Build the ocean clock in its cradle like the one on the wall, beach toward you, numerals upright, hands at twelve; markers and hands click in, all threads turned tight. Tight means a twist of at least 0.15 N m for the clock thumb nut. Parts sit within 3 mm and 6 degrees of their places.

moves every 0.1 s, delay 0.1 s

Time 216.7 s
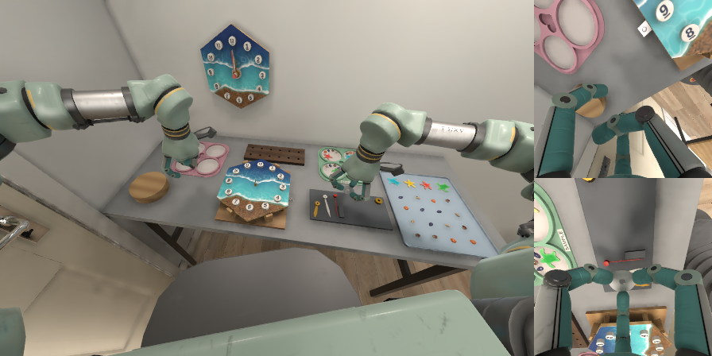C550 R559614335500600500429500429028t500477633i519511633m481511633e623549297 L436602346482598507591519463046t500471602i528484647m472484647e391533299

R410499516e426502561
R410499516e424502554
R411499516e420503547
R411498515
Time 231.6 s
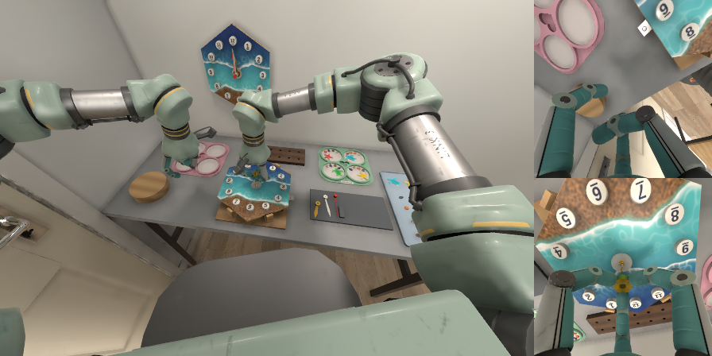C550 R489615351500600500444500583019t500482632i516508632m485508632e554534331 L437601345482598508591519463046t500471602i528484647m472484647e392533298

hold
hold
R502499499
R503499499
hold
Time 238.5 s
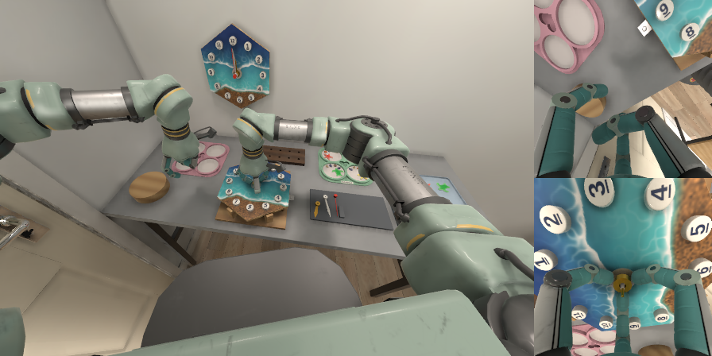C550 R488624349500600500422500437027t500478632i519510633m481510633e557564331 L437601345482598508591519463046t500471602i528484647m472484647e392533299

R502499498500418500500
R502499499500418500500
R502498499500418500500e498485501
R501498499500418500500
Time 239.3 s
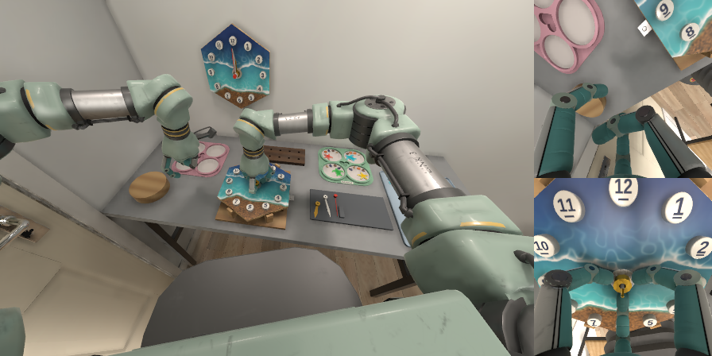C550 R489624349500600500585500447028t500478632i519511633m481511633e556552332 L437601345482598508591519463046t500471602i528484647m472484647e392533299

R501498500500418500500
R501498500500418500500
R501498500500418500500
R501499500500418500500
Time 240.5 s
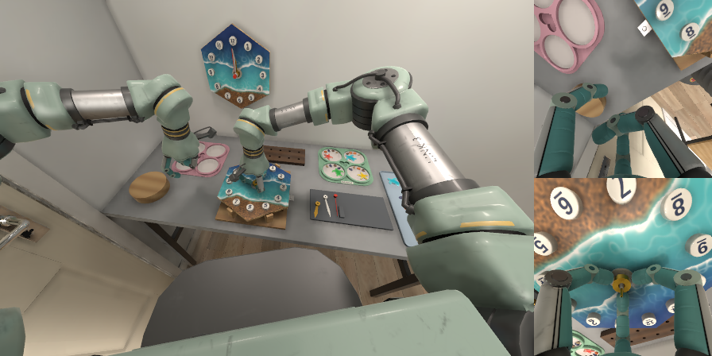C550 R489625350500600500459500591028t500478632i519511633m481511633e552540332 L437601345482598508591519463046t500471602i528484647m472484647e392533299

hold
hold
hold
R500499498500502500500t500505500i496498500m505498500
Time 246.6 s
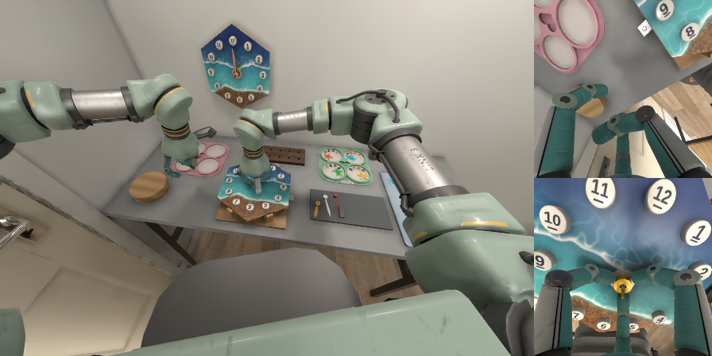C550 R489625349500600500597500478027t500478633i519510633m481511633e555548332 L437601345482598508591519463046t500472602i528484647m472484647e392533299

R501499500499418500500
R500499500499418500500
R500498500500418500500
R500498499500418501500
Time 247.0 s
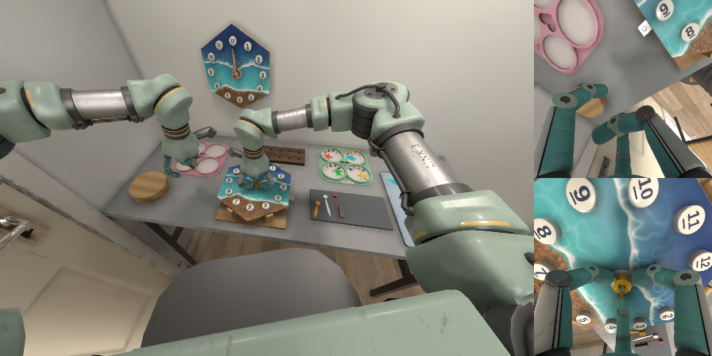C550 R489625349500600500579500562027t500478633i519510633m481511633e554545332 L437601345482598508591519463046t500471602i528484647m472484647e392533299

R500498499500418501500
R500499499500418500500
R500499499500422500500
R500499499500442500500
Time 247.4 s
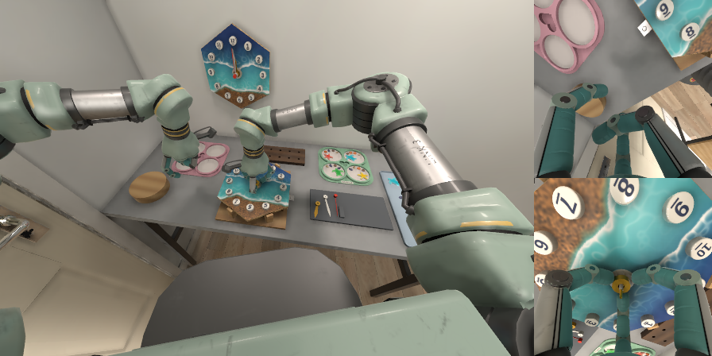C550 R489625350500600500501500600027t500478633i519510633m481511633e553541332 L437601345482598508591519463046t500472602i528484647m472484647e392533299

hold
R501499499500486500500
hold
hold
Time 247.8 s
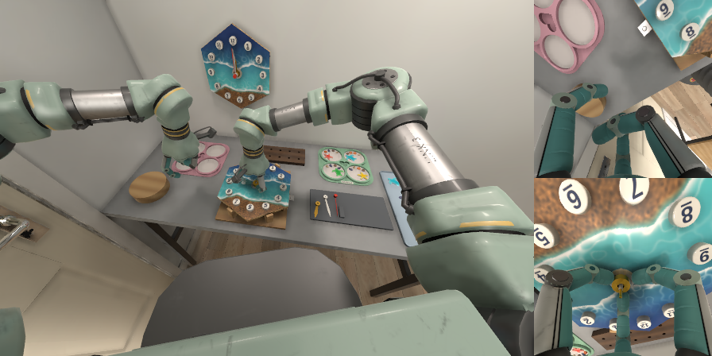C550 R489625350500600500453500588027t500478633i519510633m481511633e552540332 L437601345482598508591519463046t500471602i528484647m472484647e392533299

hold
hold
R500498498500502500500t500505500i495498500m504497500
R500498498500504500500
R500498498500508500500t500505500i495498500m504497500
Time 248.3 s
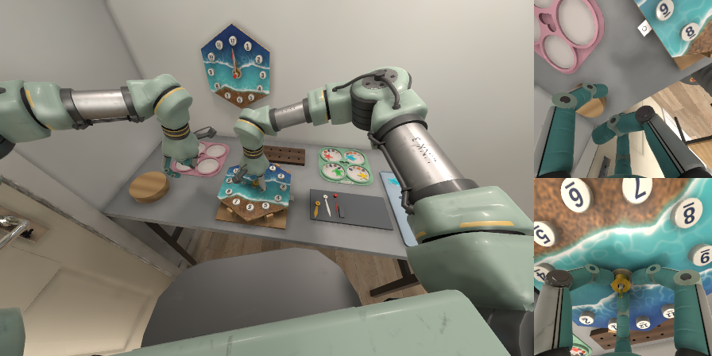C550 R489625350500600500453500588026t500479633i518510633m482511633e552540332 L437601345482598508591519463046t500471602i528484647m472484647e392533299

R501499499500511500500t500498500i499499500m504497500
R501499499500518500500t500501499i498498499m502499499
R501499499500526500500t500504497i494496496m505497496
R501499499500544500500t500506496i493496495m505497495
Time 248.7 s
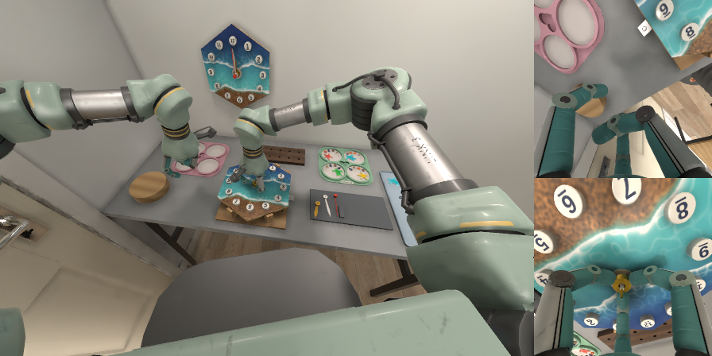C550 R488625349500600500462500593020t500480633i515509633m485508633e552540332 L437601346482598508591519463046t500472602i528484647m472484647e392533299

R501499499500560500500
R502498499500573500500t500505497m504497497
R502498499501579500500
R502498498501581500500t500505497m505496497
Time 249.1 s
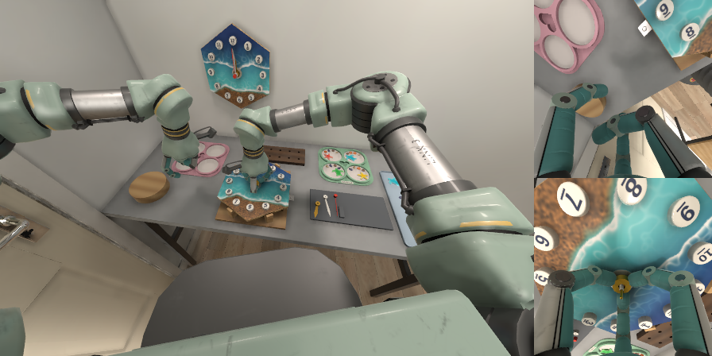C550 R489625349500600499517501599018t500481632i514508632m486509632e553542332 L437601345482598508591519463046t500471602i528484647m472484647e392533298

R501498498500582500500t500506497i493496495m506495496e505516501
R501498498500582500500t500507497i492495495
R501498498500582500500
R501498498500582500500m507494495
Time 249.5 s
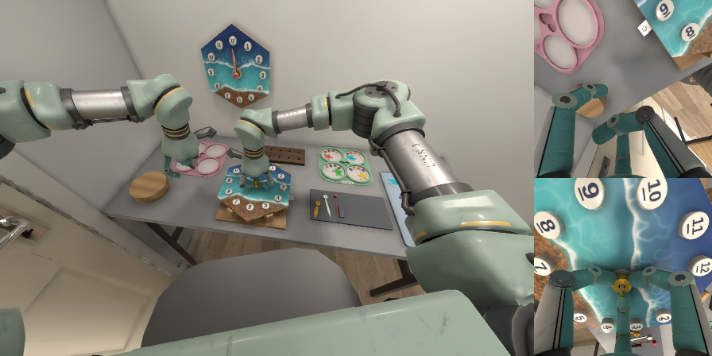C550 R489625349500600500587500549017t500482632i514508632m486509632e555546332 L437601345482598508591519463046t500472602i528484647m472484647e392533298

R500498498500582500500t500506496
R500498498500582500500
R500498498500582500500
R500498498500582500500
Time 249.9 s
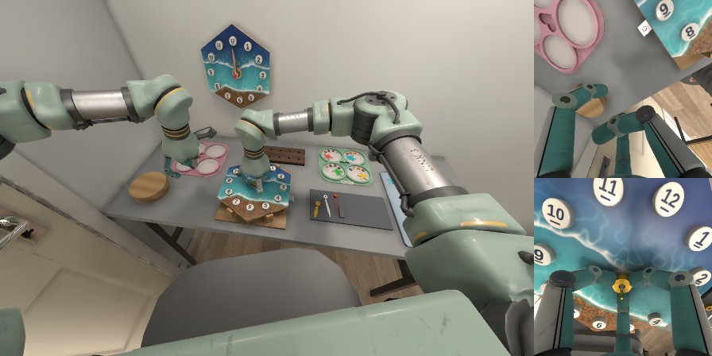C550 R489625349500600500593500463017t500482632i514508632m486508632e556550332 L437602345482598508591519463046t500471602i528484647m472484647e392533299

R500498499500582500500
R499498499500582499500
R499498499500582499500
R499498499500582500500e497522499
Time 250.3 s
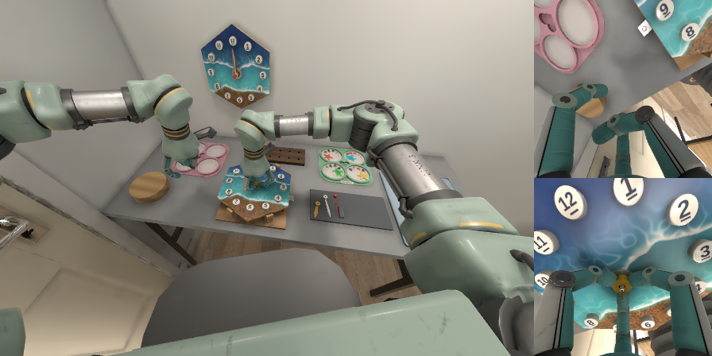C550 R489625349500600500530500405017t500482632i514508632m486508632e557555332 L437602345482598508591519463046t500472602i528484647m472484647e392533299

R500498499500582500500
R500498499500582500500m506493495
R500498499500582500500
R500498500500582500500
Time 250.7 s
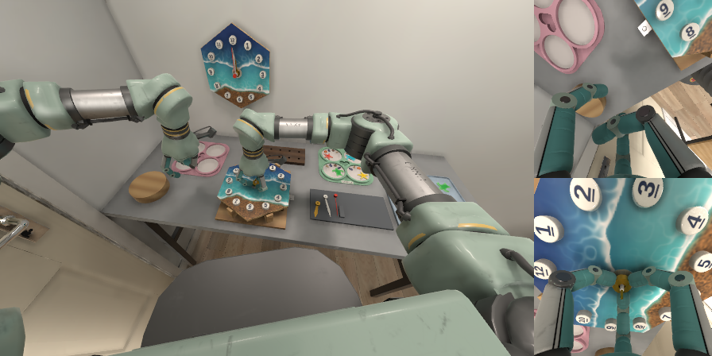C550 R488625349500600500454500411017t500482632i514508632m486508632e557561332 L437601345482598508591519463046t500471602i528484647m472484647e392533298

R500498500500581500500
R501498500500581500500
R501498500500578500500
R501498500500557500500
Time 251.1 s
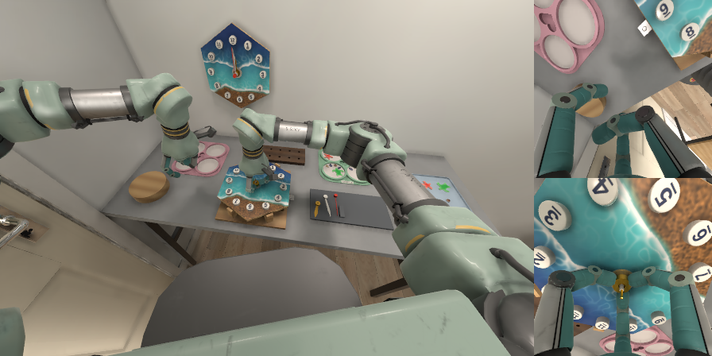C550 R488625349500600500401500490017t500482632i514508632m486508632e556568331 L437601345482598508591519463046t500471602i528484647m472484647e392533298

R501498499500533500500
Rt500506497i494495496m505495497
Rt500505497i496496496m503496497
hold
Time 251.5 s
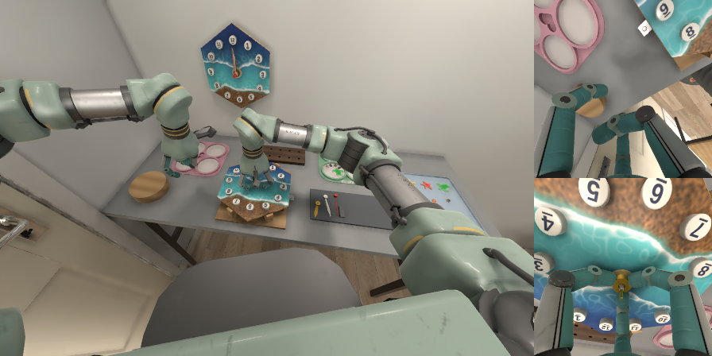C550 R488625349500600500408500539017t500482632i514508632m486508632e556571330 L437601345482598508591519463046t500472602i528484647m472484647e392533298

hold
R500498499500496500500t500503499i498498499m502498499
R500498499500492500500t500500501i499500500m501500500
R500498499500484500500t500498500i501501500m499501500
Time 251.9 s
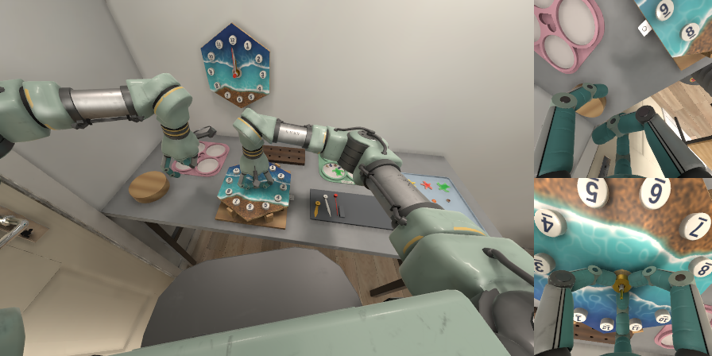C550 R488625349500600500407500538018t500481633i514508633m485508632e556571330 L437601345482598508591519463046t500471602i528484647m472484647e392533298

R500499498500474500500t500497500i502501500m498501500
R500499498500456500500t500496499i503501499m497502499
R501498498500439500500i503501500m497501500
R501498498500427500500m498501500e502484502
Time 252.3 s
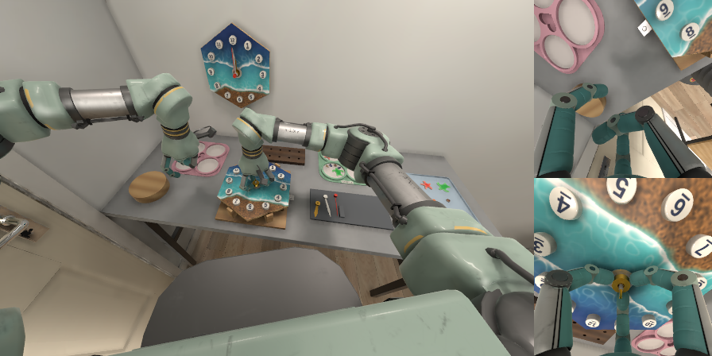C550 R488625349500600500400500506024t500477633i516510632m483509632e556569331 L437601345482598508591519463046t500472602i528484647m472484647e392533298

R501498498500421501500t500501500i502501500
R501499498500419500500m499501500
R501499499500418500500
R502499498500418500500
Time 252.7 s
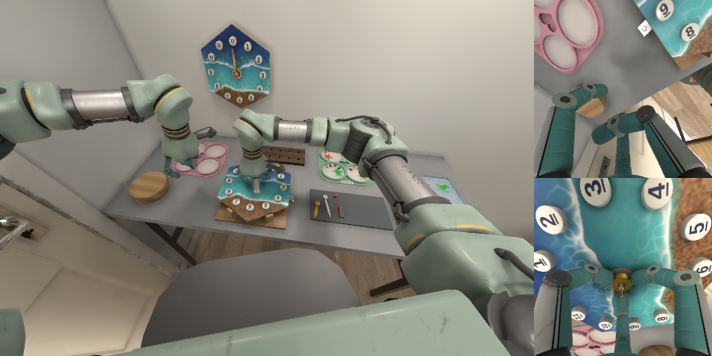C550 R488625349500600500429500430027t500478633i518511632m482510632e556564331 L437602345482598508591519463046t500471602i528484647m472484647e392533299

R502498498500418500500
R502498499500418501500
R502498499500418501500
R501498500500418500500
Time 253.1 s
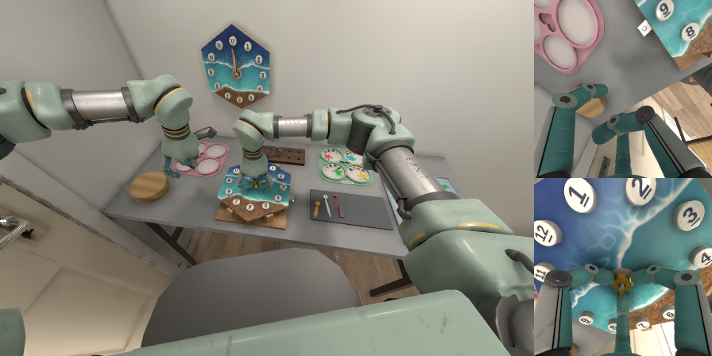C550 R488625349500600500511500401027t500478633i519511632m481511632e556557332 L437602345482598508591519463046t500471602i528484647m472484647e392533299

R501498499500418500500
R501499499500418500500
R501498500500418500500
R501499500500418500500
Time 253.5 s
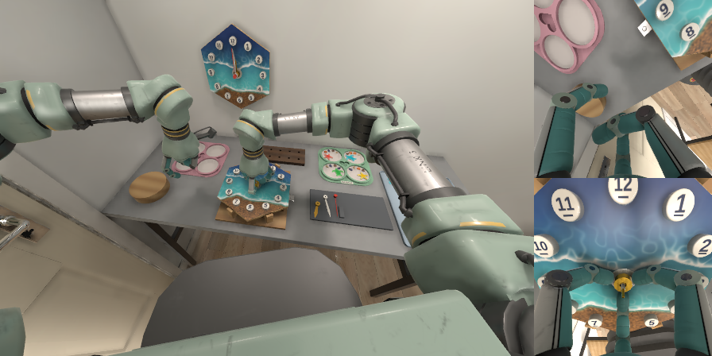C550 R489625349500600500584500446027t500478633i519511632m481511632e556551332 L437602345482598508591519463046t500472602i528484647m472484647e392533299

R501498500500418500500
R501499500500418501500
R501498500500418501500
R501498500500418500500e495494500
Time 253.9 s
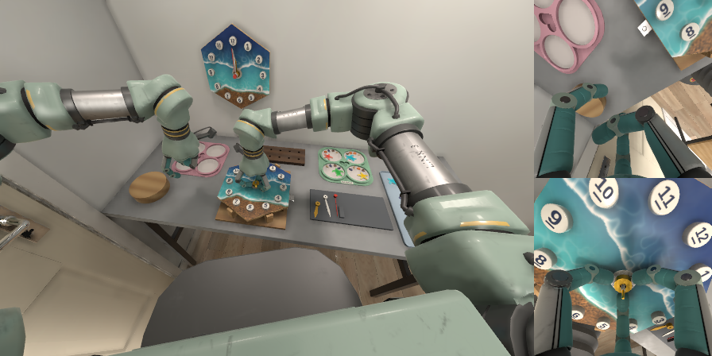C550 R489625349500600500598500521027t500478633i519511632m481511632e554546332 L437602345482598508591519463046t500471602i528484647m472484647e392533299

R500498500500418500500
R500499499500418500500
R500499499500418500500
R500499499500418500500
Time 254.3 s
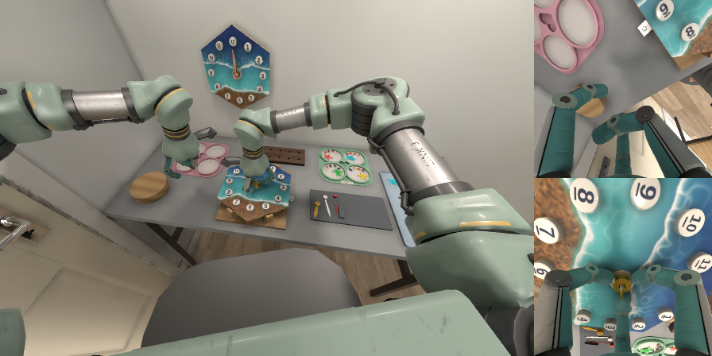C550 R489625349500600500535500594027t500478633i519511632m481511632e553544332 L437602345482598508591519463046t500472602i528484647m472484647e392533299

R499498499500422500500
R500499499500443500500
R500498499500467500500
R501499499500486500500
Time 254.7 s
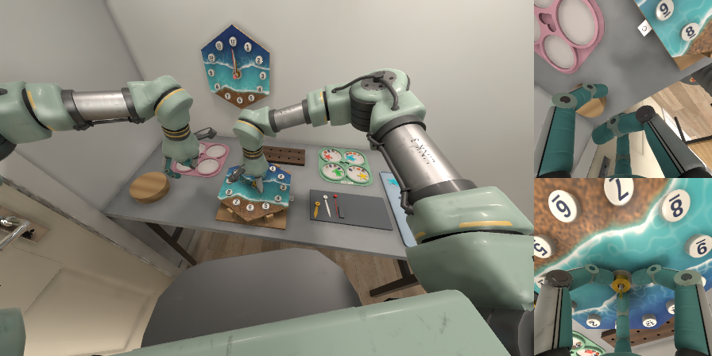C550 R488625349500600500460500592027t500478633i519511632m481511632e552541332 L437602345482598508591519463046t500471602i528484647m472484647e392533299

hold
hold
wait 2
R501498498500502500500t500505500i496497500m504498500
R501498498500504500500
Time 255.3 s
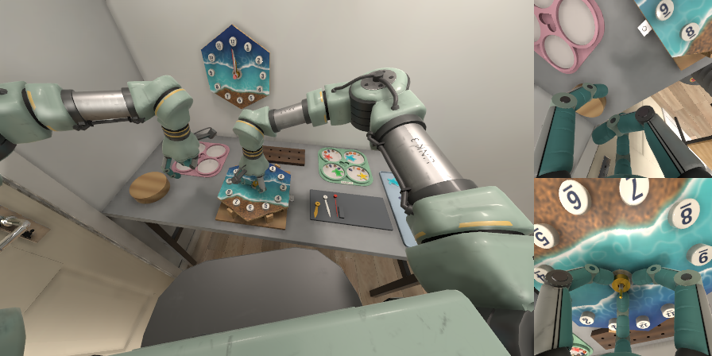C550 R488625349500600500453500588027t500478633i519511632m481511632e552540332 L437602345482598508591519463046t500471602i528484647m472484647e392533299

R501498499500508500500t500505500i496498500
R501499499500511500500t500498500i496498500m504498500
R501499499500518500500t500500499i498499499m501499499
R501499499500526500500t500504497i495497497m504497497
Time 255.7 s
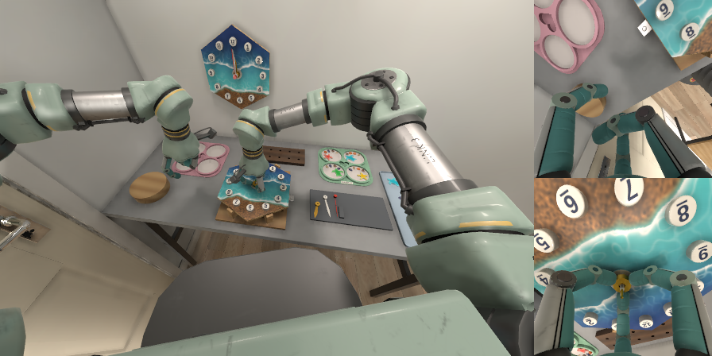C550 R488625349500600500459500591020t500481633i515509633m484509633e552540332 L437602346482598508591519463046t500472602i528484647m472484647e392533299

R501499499500544500500t500508496i493496495m507496495
R502499499500560500500t500508496i492496495m508495495
R502498499500573500500i493496495m507495495
R502498499501578500500m507494495
